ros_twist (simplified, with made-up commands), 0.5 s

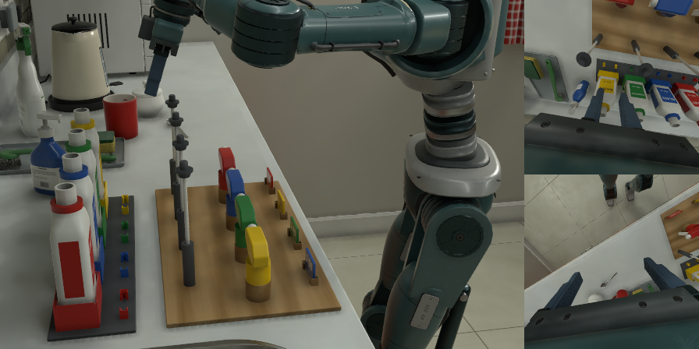R 371 -190 317, 0 0 -100, 0 100 0, 110. L 518 200 243, 30 7 -95, -24 97 0, 28. Base. Camera 166 1354 569, 13 -91 -38, -99 -14 0

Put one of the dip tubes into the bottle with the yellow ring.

right_twist: {linear: {x: 0.000, y: 0.000, z: 0.000}, angular: {x: 0.00, y: 0.00, z: 0.00}}
right_gripper: {position: 0.110}
left_twist: {linear: {x: -0.031, y: -0.122, z: -0.006}, angular: {x: 0.01, y: -0.06, z: -0.06}}
left_gripper: {position: 0.028}
cmd_vel: {linear: {x: 0.000, y: 0.000}, angular: {z: 0.000}}
